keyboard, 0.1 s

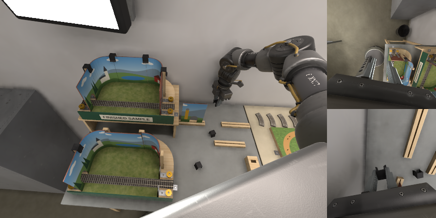R 301 676 579, 0 100 0, 30 0 -95, 23. L -472 271 51, 0 100 0, 26 0 97, 31. Base. Head -20 52. Camera 769, 0 79 62, 100 0 0

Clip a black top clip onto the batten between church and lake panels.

R> r4 x23
